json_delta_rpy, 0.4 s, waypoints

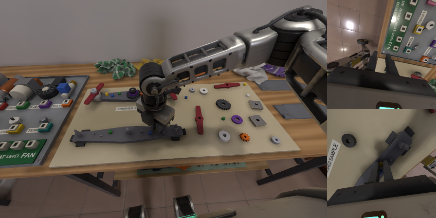R 357 -29 886, 0 0 -100, -72 -70 0, 12. L 299 429 1015, 0 0 -100, 100 -10 0, 24. Base. Head -10 49. Camera 115 -13 1270, 64 -11 -76, -17 -99 0

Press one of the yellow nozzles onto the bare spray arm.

{"right": {"position": {"x": -1.0, "y": 0.1, "z": -12.7}, "rotation": {"roll": 0.0, "pitch": 0.5, "yaw": -0.1}, "grip": 0.00}, "left": {"position": {"x": 1.3, "y": 0.1, "z": -0.6}, "rotation": {"roll": 0.0, "pitch": 0.1, "yaw": 0.0}}, "base": {"forward": 0.0, "left": 0.1, "turn_left": 0.0}, "head": {"pan": 0.1, "tilt": 0.0}}
